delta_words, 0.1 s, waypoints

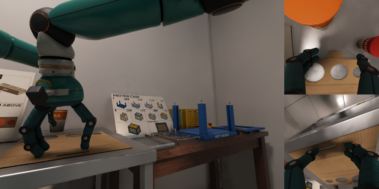R -168 68 290, 0 97 26, -98 5 -21, 66, tips 0 -42 146, 12 41 146, -12 41 147. L -337 38 582, -4 98 18, 86 -6 50, 99, tips 0 75 145, 12 -41 148, -12 -41 148. Base. Head 15 -8. Camera 92, 0 -14 99, 100 0 0

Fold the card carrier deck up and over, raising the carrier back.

R down 12 cw 1 tipright 2 open 8t500500500i500512502m500501500 L right 2 down 21 near 2 tipaway 0 close 2i500502499m500502499 B499500500
